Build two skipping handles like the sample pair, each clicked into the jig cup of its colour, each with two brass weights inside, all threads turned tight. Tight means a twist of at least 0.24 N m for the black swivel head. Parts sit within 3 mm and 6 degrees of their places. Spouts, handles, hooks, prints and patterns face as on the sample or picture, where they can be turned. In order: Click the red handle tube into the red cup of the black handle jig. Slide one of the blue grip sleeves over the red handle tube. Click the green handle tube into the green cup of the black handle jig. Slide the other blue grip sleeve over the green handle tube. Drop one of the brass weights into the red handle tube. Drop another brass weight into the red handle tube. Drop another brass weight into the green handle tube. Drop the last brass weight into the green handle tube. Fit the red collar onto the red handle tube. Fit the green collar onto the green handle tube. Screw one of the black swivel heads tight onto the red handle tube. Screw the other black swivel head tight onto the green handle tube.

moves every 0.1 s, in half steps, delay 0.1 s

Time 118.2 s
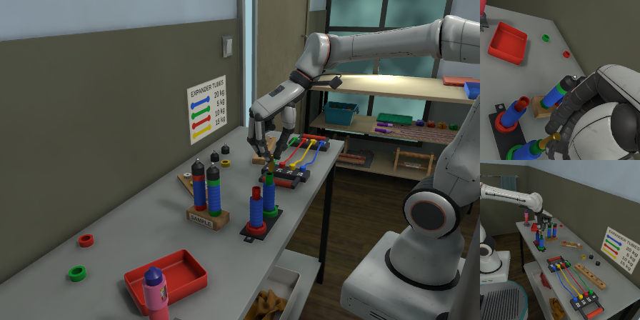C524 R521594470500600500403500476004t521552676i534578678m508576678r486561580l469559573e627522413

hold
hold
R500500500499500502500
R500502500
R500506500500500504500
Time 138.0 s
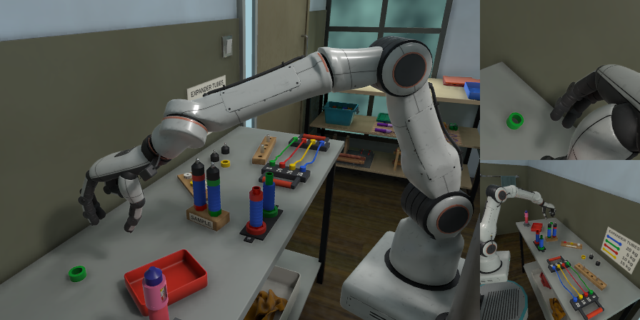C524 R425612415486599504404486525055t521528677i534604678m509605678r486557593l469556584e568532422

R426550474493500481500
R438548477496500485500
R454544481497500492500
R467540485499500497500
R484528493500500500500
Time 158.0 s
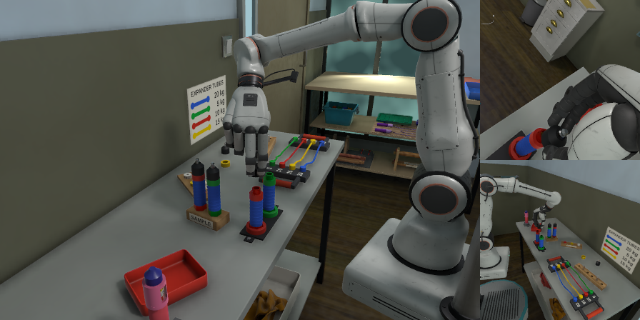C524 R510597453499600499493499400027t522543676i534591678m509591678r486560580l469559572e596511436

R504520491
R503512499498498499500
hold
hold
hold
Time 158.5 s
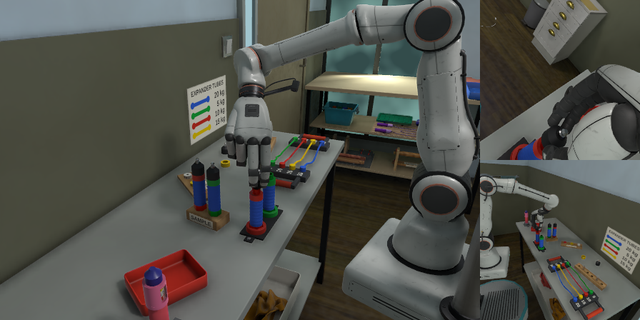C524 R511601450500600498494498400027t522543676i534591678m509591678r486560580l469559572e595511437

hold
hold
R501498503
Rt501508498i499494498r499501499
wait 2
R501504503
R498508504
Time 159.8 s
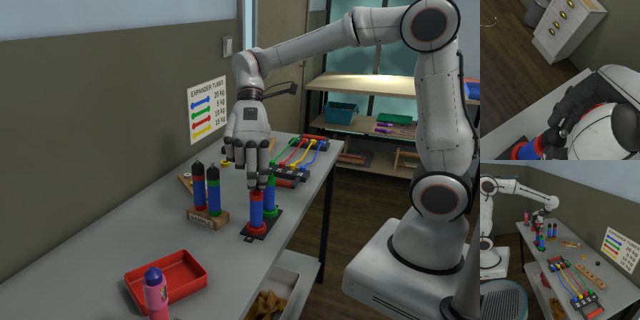C524 R510603451500600498494498400027t522542677i534590678m509591677r485561579l469559572e594511437

R504508502
R504504502
hold
hold
R503502499t502513497i498494499m500494498
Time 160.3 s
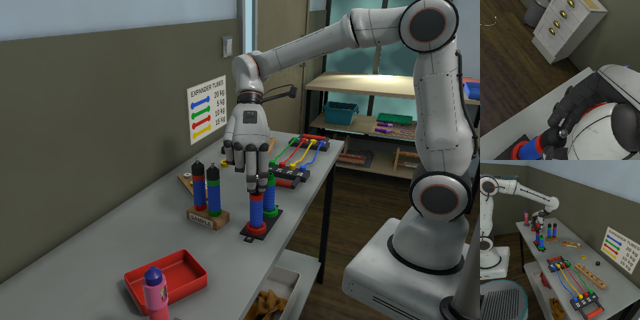C524 R510605451500600498494498400027t522542677i534590678m509591677r485561579l469559572e594511438

R503506499500504500500t502514496i498493498
R504504500500526500500t502515496m500493498
R504504500500550500500
R504504500499574502500
R504504500501592503500
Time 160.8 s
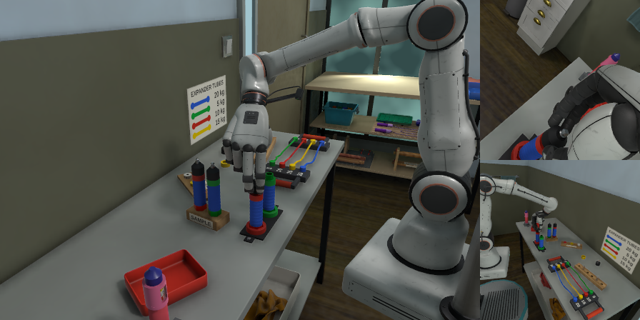C524 R510605451500600498468498405026t522543676i533590678m509591677r485561579l469559572e602509433

R504502500501594503500
R504504500501586503500
R504504500501578503500
R504502500501564503500
R504502500501554503500
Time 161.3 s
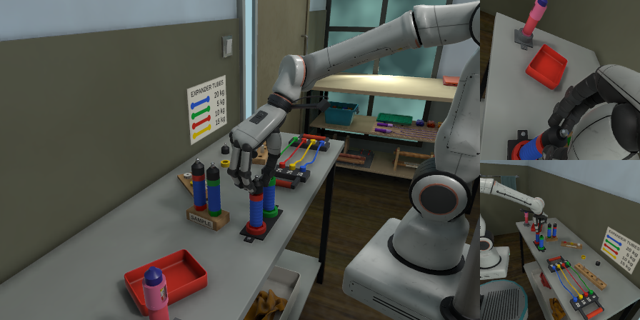C524 R510605450499600499408499462026t522543676i533590678m509591677r485561579l469559572e625510420

R504504500501552503500
R504504500502550501500
R504502500502542501500t501513497
R504504502502538501500
R504504502502538501500
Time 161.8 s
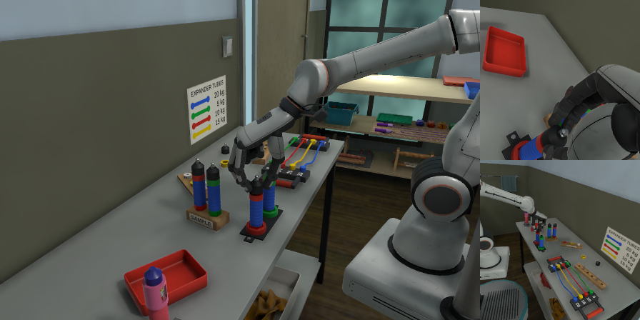C524 R510606450499600500400499504026t523543676i533591678m509591678r485561579l469559572e637512417

R503502499502536501500
R503502499500536500500
R503502499500536500500
R503504499500536500500
R503504499500538500500
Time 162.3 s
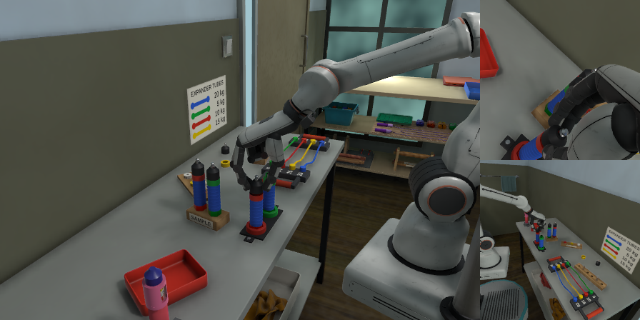C524 R511606450498600500406498534026t522543676i533591678m509591678r485561579l469559572e641514421

R503502499501538498500
R503502499501538498500
R502504501501538498500t500513497i499492498
R502504501501550498500
R503504499500564500500
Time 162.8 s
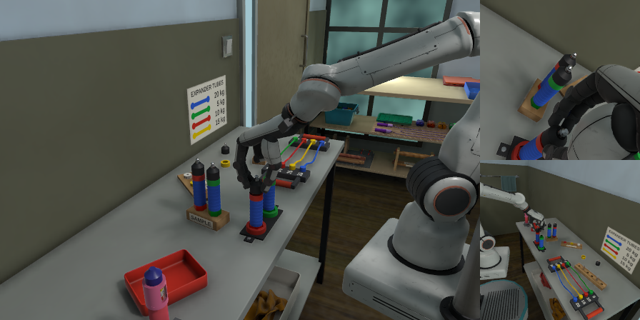C524 R510606450499600501429498570026t522544676i534591678m509591678r485561579l469559572e638512426

R503504499500574500500
R500504500501584498500
R500504500500596496500
R497504501499602497500
R497504501499606497500
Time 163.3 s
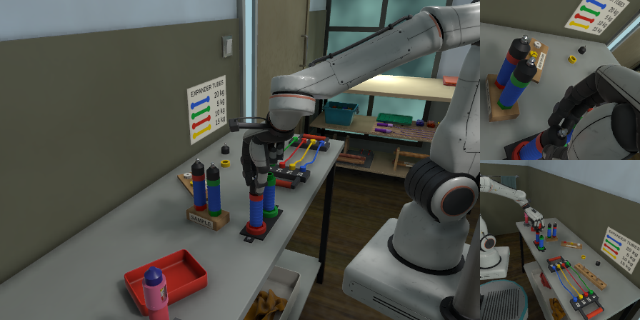C524 R510606450499600502494498600026t522543677i534591678m509591678r485561579l469559572e612509427

R499504502499606497500
R499504502499606497500
R498504504499606497500
R498504504497608497500
R500504504496606498500
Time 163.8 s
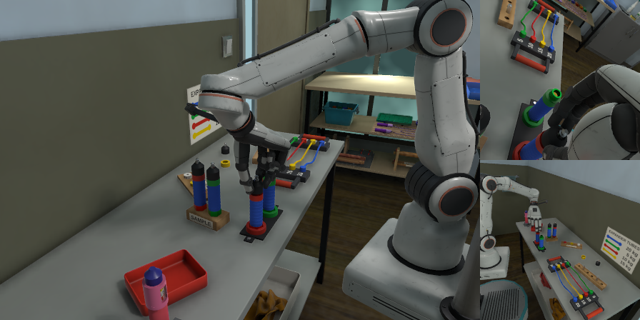C524 R509606450501600501586498551026t521543677i534590678m509591678r485561579l469559572e582514427

R502504505498608499500
R503504503498606499500
R503504503497606501500
R503504503497604501500
R505504502497604501500
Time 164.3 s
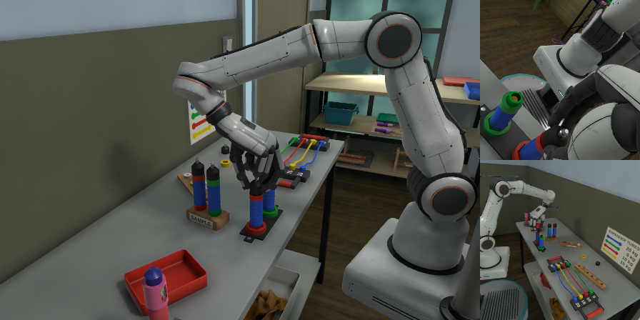C524 R509606451502600500593498463026t521543677i534590678m509591678r485561579l469559572e574518437

R505502502497588501500
R504502502499570502500
R504502502499544502500
R504502502
hold
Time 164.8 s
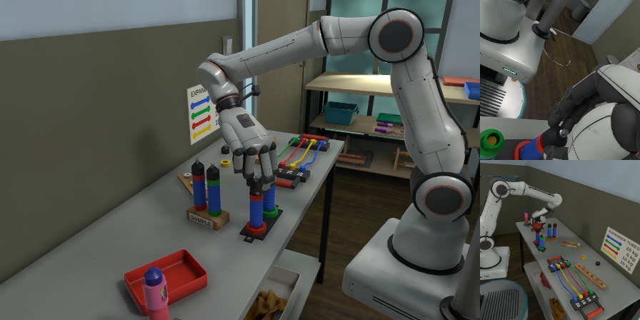C524 R510606451502600499553498415026t521543677i534590678m509591678r485561579l469559572e579516440

R502502501499500502500
Rt502512497i499494498
Rt501505499i500497499m500497499
R503502499t500499500i500501500m500501500
hold
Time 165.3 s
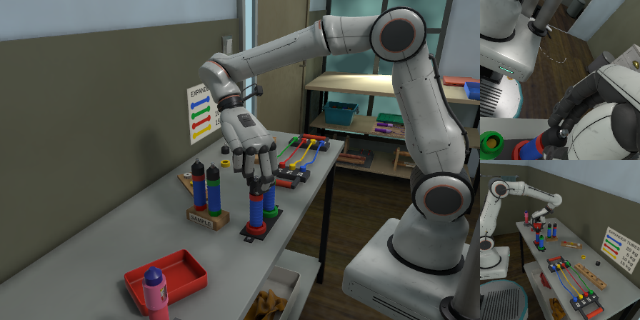C524 R510606451501600499553498415029t521541677i534591678m509592678r485561579l469559572e580516440

Rt500499500i500502500m500502500
Rt500498500i500502500m500502500
Rt500496500i500504500m500504500
R502498501500482500500t500494500i500505500m500504500r500500504l501498505
R502498501500456500500t500496500r500498505l500498504
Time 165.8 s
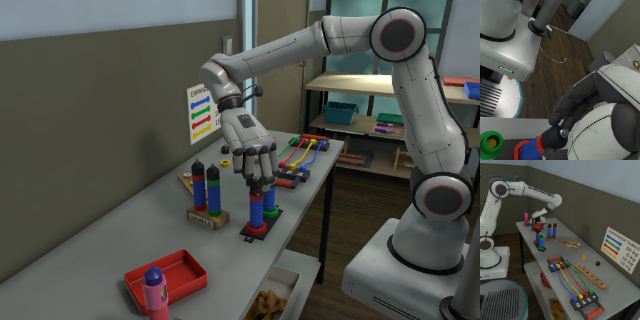C524 R510606451501600498557498418037t521537677i534595678m509596678r485561580l469559573e579516440

R500498500500430500500r501497510l500497508
R501498498500410500500r501499506l500499505
R499498497503398499500r500500505l501500504
R499498497503392499500r500500503l501500502
R502498496503390499500l501500502
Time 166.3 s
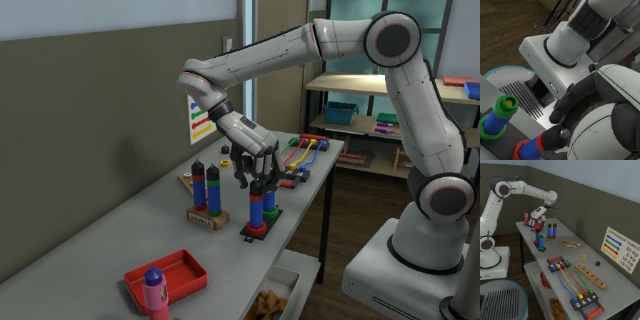C524 R509606450501600499600499499041t521535677i534597678m509597678r486558591l469556582e575517434

R503498497503392499500r500500502l500500502
R503498497504392500500r500499502l500500502
R503496499504390500500
R504496500502390501500l501499501
R504496500502392501500
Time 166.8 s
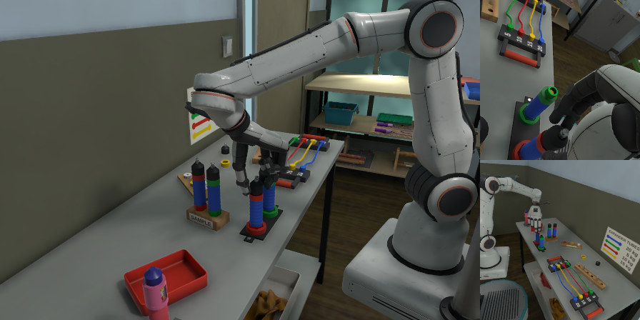C524 R510606450501600500561499579041t521535677i534597678m509597678r486557593l469556584e592511426

R505498498502392501500
R505498498501392503500
R506496501499394502500
R506496501499396502500
R504496502501406503500
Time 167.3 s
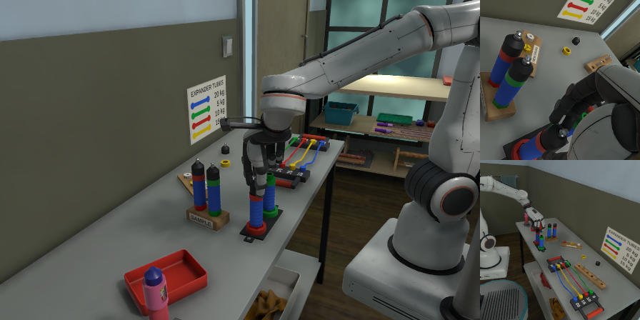C524 R511606450501600500464501593041t521535677i534597678m509597678r486557593l470555584e624509428

R504496502500424504500
R504498502500436504500
R502498501499442502500
R501496503499448502500
R500496504498454504500
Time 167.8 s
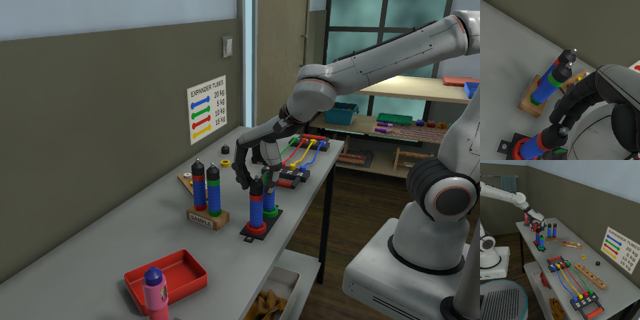C524 R511606450502600500417501555041t521535677i534597678m509597678r486557593l470555584e639513424

R501498503498462504500
R501498503501478503500
hold
R501498503499500502500
hold
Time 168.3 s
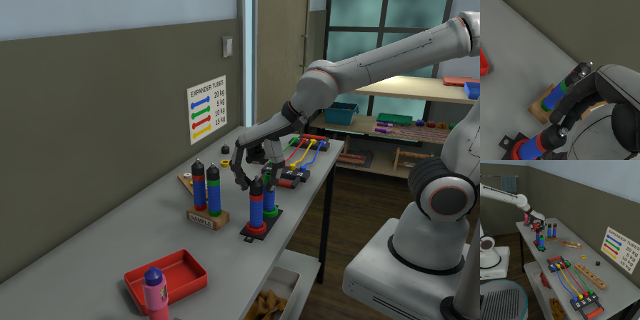C524 R511606451500600500408500539041t521535677i534597678m509597678r486557593l470555584e640513421

hold
Rt500504500i500498500m500497500
R500500500t500506500i500496500m500495500
hold
Rt500505500i500496500m500495500
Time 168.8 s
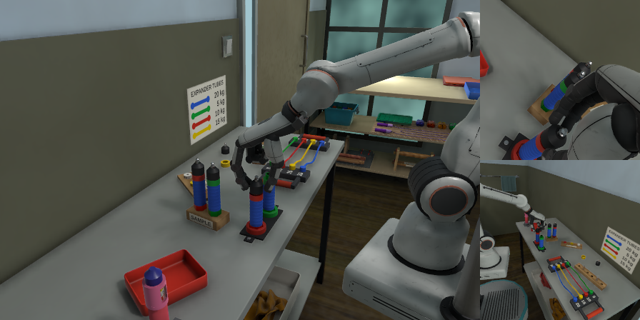C524 R511606451500600500408500539032t521540677i534594678m509593678r486557593l470555584e640513421

Rt500505500i500496500m500495500
Rt500500499i500496500m500495500
Rt500503499i499500500m500499499
R502500501500504500500t501509497i499498499m500497498r500500497l500501498
R502500501498518499500t501515496i499495498m500495497r500500496l501501496
R500500500498532499500t502515496i499494498m499493497r500500496
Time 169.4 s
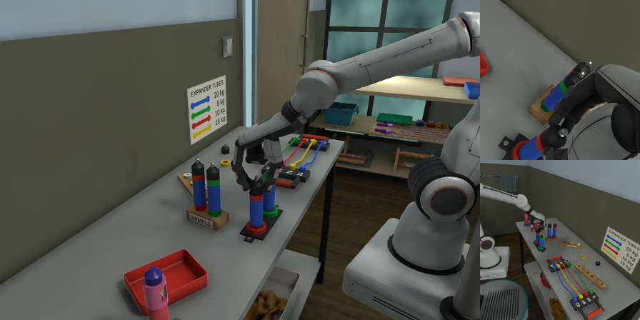C524 R511606451500600500409500542028t521543676i534592678m509591678r486557592l470556583e640513422

R501498498500542500500r500500496l501501496
R501498498500552500500r500500496l501501497
R500498500500558500500r500500496l500501497
R500498500501558498500t501513497r499501496l500501497
R498498499501570498500
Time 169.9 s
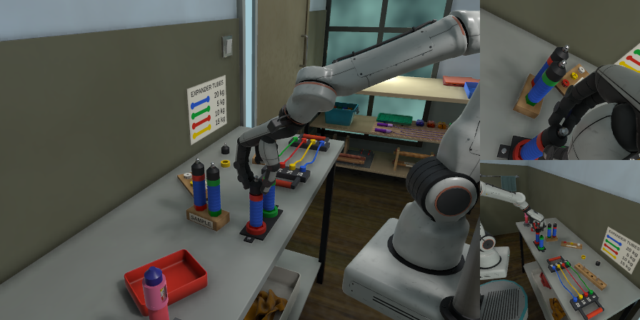C524 R511606450499600499442500581026t521543676i533592677m508590677r486557585l470558577e633511427

R498498499501588498500m500494498r500501496l500501497
R497498501501600498500
R497500501499606497500r500501497l500501497
R497500501499606497500
R497498503499606497500r499502499
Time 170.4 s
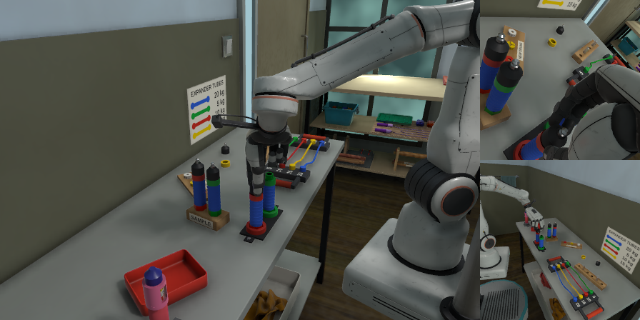C524 R510606450498600500530500595026t520543676i533592677m508590677r486558580l469559573e604509426

R498498504499608497500
R498500504497608497500
R498500504496606498500r500502499
R500498504498608499500
R502498505498608499500
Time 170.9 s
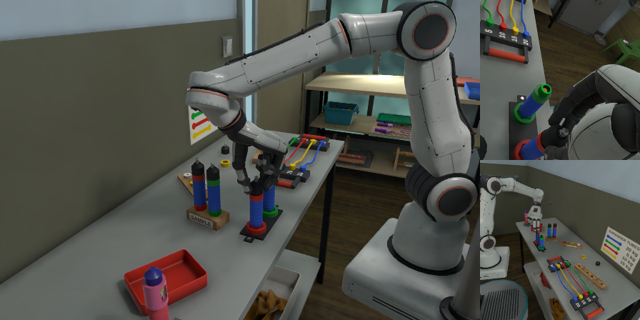C524 R509606450499600501594500533026t520543676i533591677m508590677r486561580l469559572e578515430

R503500503497606501500
R503500503497606501500
R503498503497604501500
R504498502497594503500
R504498502496576505500
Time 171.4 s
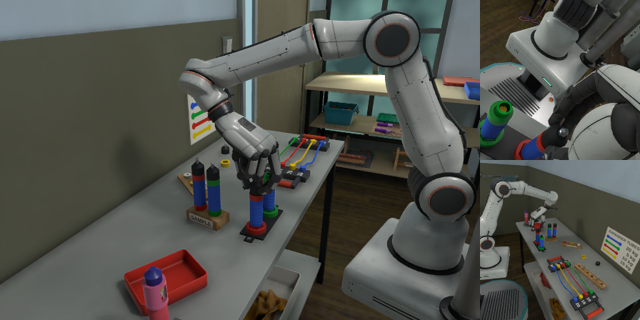C524 R509606451502600502574500433026t520543676i533591677m508590677r486561579l469559572e576517438

R504498502497552503500t504514497
R504498500497524503500
R504498500498506504500
hold
hold
